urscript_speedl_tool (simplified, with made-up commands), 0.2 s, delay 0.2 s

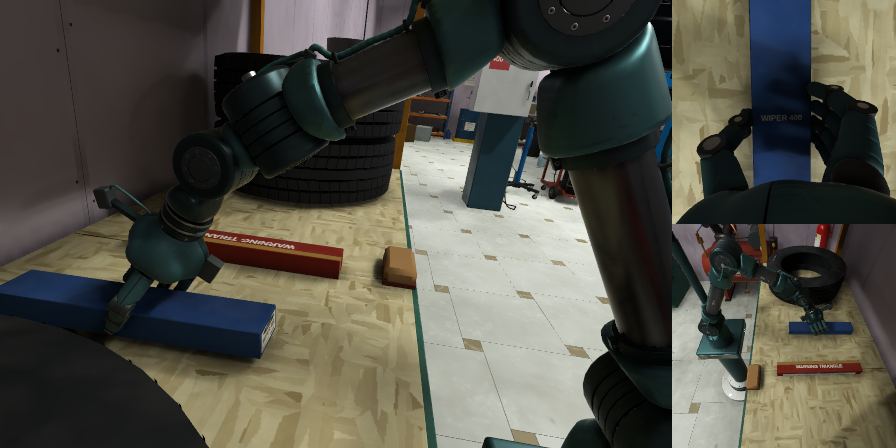R -245 312 460, -49 86 13, 13 -7 99, 65, tips 0 -45 145, 35 34 147, 12 38 147, -12 37 147, -35 36 147. Camera 355, 3 35 94, 100 -10 0

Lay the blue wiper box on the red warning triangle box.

speedl(in_tool([0.002, 0.195, -0.080, 0.00, 0.00, 0.00]), a=5)
rq_move(154)
set_thumb([0.000, 0.000, 0.000])
set_index([0.000, 0.000, 0.000])
set_middle([0.000, 0.000, 0.000])
set_ring([0.000, 0.000, 0.000])
set_little([0.000, 0.000, 0.000])
